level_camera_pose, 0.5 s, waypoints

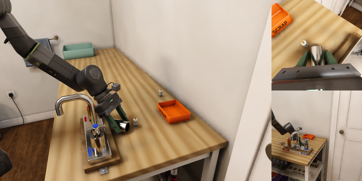R -74 417 552, 48 85 -22, -42 0 -91, 57. Camera 1262, -2 44 90, 100 5 0
R481604388548585478458500409057

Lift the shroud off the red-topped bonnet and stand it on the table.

R481604388548585478458500409011
